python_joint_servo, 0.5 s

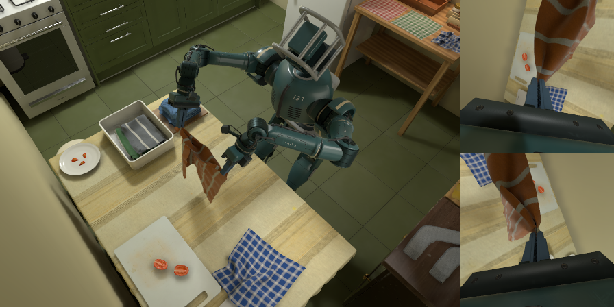R joints 106 32 -71 80 88 -85 -35, 588 -116 1184, 50 31 -81, 86 -16 48, 3. L joints 125 34 -99 80 101 -77 -40, 586 156 1184, 51 -15 -85, -86 -10 -50, 3. Torso joints 348. Base. Camera 972 652 2180, -37 -45 -82, -78 63 1
right.servo_j([1.852, 0.557, -1.243, 1.396, 1.530, -1.480, -0.613])
right.gripper.move(0.003)
left.servo_j([2.178, 0.594, -1.733, 1.394, 1.761, -1.350, -0.692])
left.gripper.move(0.003)
torso.move(0.348)
base.move(0.000, 0.000, 0.000)

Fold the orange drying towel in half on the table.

right.servo_j([1.890, 0.499, -1.237, 1.277, 1.480, -1.458, -0.662])
left.servo_j([2.179, 0.532, -1.712, 1.266, 1.725, -1.335, -0.742])
